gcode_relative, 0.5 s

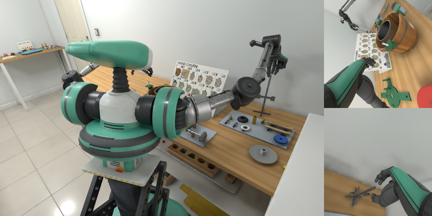R 623 -625 264, 2 -1 -100, 80 -60 2, 34, tips 15 22 124, 24 71 125, 6 71 125, -10 40 66, -21 39 60. L 625 173 224, 45 -3 -89, 7 100 0, 96, tips 15 26 115, 21 -119 116, 4 -120 117, -13 -120 113, -27 -114 95. Base. Camera -463 -381 669, 80 31 -52, 31 -95 -9

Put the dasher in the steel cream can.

T1 G91 G1 X1.3 Y1.5 Z-50.3 A-0.6 B0.2 C-0.1 S22.8
T1 M100 (thumb) -0.3 5.3 0.2
T1 M100 (index) -0.1 -5.6 0.0
T1 M100 (middle) 0.0 -6.2 -0.1
